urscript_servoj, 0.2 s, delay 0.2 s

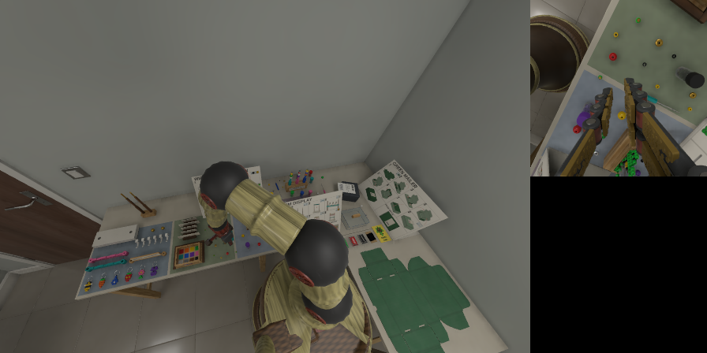R joints -34 22 53 91 -3 15 100, 409 253 115, 0 -1 -100, 90 44 0, 16. Torso joints 426. Base. Camera 48 171 1110, 58 -21 -79, -33 -94 0
servoj([-0.5940, 0.3759, 0.9229, 1.5907, -0.0456, 0.2542, 1.7480])
rq_move(223)
set_torso([0.426])
set_base([0.000, 0.000, 0.0000])

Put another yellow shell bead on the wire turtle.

servoj([-0.7284, 0.5234, 0.9365, 1.4777, -0.0002, 0.2060, 1.6445])
set_base([0.000, 0.000, 0.0001])
